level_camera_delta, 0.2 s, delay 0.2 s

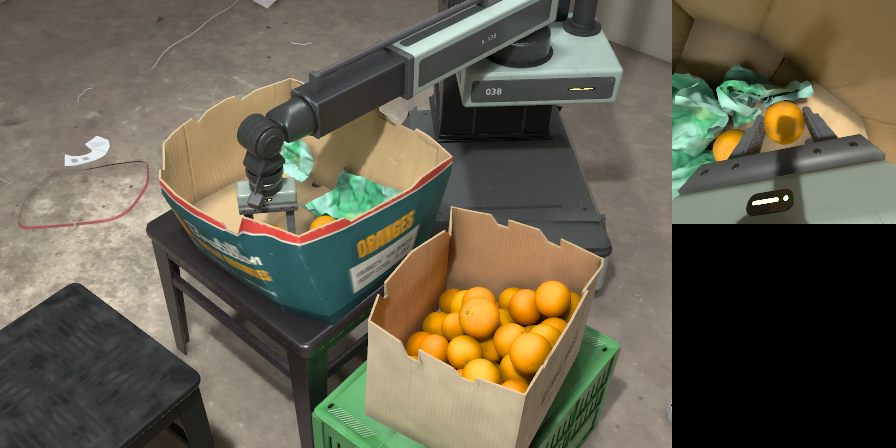R -163 1093 1191, 0 100 0, -100 0 -9, 63. Camera 1563, -2 66 75, 100 3 0

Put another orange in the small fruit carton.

R500452500500500500494
